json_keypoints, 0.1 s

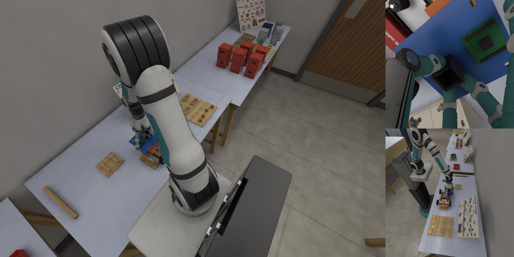R 466 -150 1005, 0 1 -100, 100 0 0, 24, tips 0 -22 147, 89 -29 145, 11 16 146, -11 16 146, -89 -29 145. Base. Camera -18 125 1735, 32 -49 -81, -83 -55 0
{"arm": {"points": [465.7, -151.3, 1124.7, 444.1, -149.9, 1004.6, 488.2, -149.8, 1004.7], "thumb": [0.0, -21.8, 146.5], "index": [89.2, -29.4, 145.2], "middle": [11.0, 15.7, 146.0], "ring": [-11.0, 15.7, 146.1], "little": [-89.5, -28.9, 145.3]}, "base": [0.0, 0.0, 0.000]}

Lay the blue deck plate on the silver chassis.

{"arm": {"points": [437.5, -193.8, 1122.1, 422.7, -193.1, 1002.2, 452.0, -193.0, 1002.1], "thumb": [0.0, -5.0, 137.1], "index": [88.9, -29.4, 145.2], "middle": [7.3, 2.9, 139.4], "ring": [-7.9, 2.5, 139.9], "little": [-89.1, -28.7, 145.4]}, "base": [-0.2, -0.2, 0.000]}
